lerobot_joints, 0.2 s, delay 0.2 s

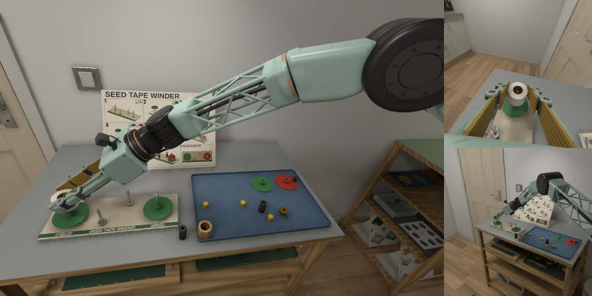R joints 29 68 56 79 30 80, 1210 -467 99, 82 10 -57, 12 -99 0, 52. Torso joints 143. Base. Camera 908 -19 560, -20 -80 -56, -98 17 10
{"j1.pos": 29.0, "j2.pos": 67.7, "j3.pos": 56.4, "j4.pos": 79.0, "j5.pos": 29.5, "j6.pos": 80.2, "grip.pos": 30, "t1.pos": 142.7, "forward.pos": 0.0, "left.pos": 0.0, "turn_left.pos": 0.0}

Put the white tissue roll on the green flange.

{"j1.pos": 28.9, "j2.pos": 68.8, "j3.pos": 56.4, "j4.pos": 81.2, "j5.pos": 29.2, "j6.pos": 77.7, "grip.pos": 29, "t1.pos": 142.8, "forward.pos": 0.1, "left.pos": 0.1, "turn_left.pos": 0.0}
